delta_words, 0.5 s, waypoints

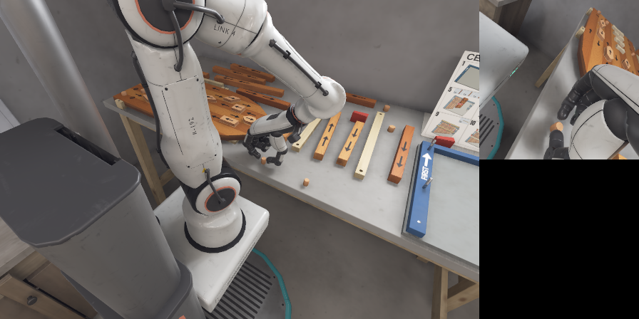R 74 536 565, 1 100 0, -83 1 56, 9, tips 24 44 155, 25 86 157, 9 62 105, -14 57 94, -30 56 84. Base. Camera 1409, -1 69 73, 100 1 0

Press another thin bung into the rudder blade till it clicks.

R down 1 tipaway 0 close 9t500508500i501491500m500500500r500500500l500500499 B500500500
